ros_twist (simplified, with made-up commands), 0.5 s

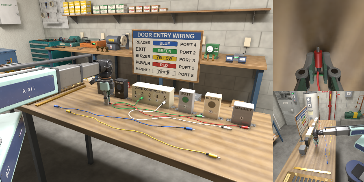R 544 514 878, 0 0 -100, 57 82 0, 11. Base. Camera 323 -562 1345, 34 88 -35, 93 -36 -1

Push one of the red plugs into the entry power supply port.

twist: {linear: {x: -0.004, y: 0.008, z: 0.068}, angular: {x: 0.00, y: 0.00, z: -0.56}}
gripper: {position: 0.000}
cmd_vel: {linear: {x: 0.000, y: 0.000}, angular: {z: 0.000}}
